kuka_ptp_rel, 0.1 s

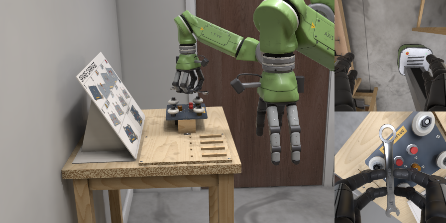R joints 19 16 26 72 117 152 50, 532 -354 927, 0 1 -100, 67 74 0, 9, tips 18 -13 129, 18 12 129, -18 13 130, -18 -12 130. L joints 29 -36 91 63 75 -165 136, 386 363 1009, 0 0 -100, 0 -100 0, 126, tips 18 74 147, 18 -74 147, -18 -74 147, -18 74 147. Torso joints 765. Base. Camera 584 1164 1336, 2 -95 -30, -100 -1 -5

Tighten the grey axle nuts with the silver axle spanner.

R: PTP_REL {A1 2.37, A2 2.50, A3 -2.26, A4 -2.70, A5 3.88, A6 -4.80, A7 -5.92}
R: GRIP(0.0)
